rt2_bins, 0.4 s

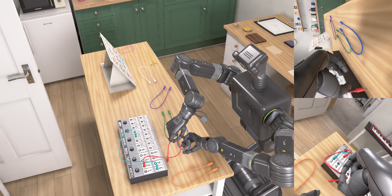R 525 71 187, 0 0 -100, 98 18 0, 0, tips 17 40 107, 19 51 108, 7 45 63, -11 43 56, -22 42 51. L 474 54 90, 70 -25 -67, 34 94 1, 24, tips 15 -28 124, 23 -67 125, 6 -66 125, -10 -40 66, -22 -39 60. Base. Camera 887 928 1213, -20 -75 -63, -95 31 -6

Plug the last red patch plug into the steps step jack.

0 128 128 128 128 128 128 254 128 128 128 128 128 128 128 128 128 128 128 128 128 128 128 164 122 108 132 110 127 191 128 128 128 128 128 128 128 128 128 128 128 128 128 128 128 128 128 128
